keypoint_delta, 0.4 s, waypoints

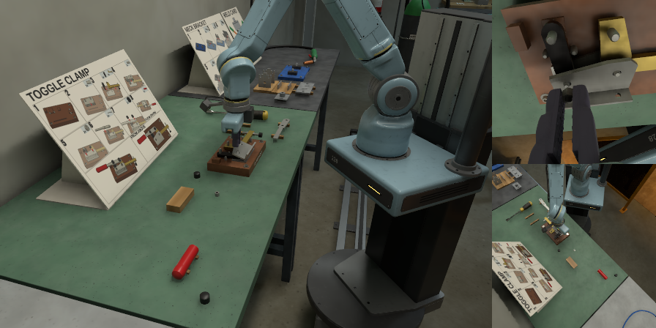R -22 437 912, 0 100 0, 21 0 98, 9. Base. Camera 1363, 0 49 87, 100 -1 0

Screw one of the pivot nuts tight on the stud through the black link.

R501508497505500507501500489 B500500500
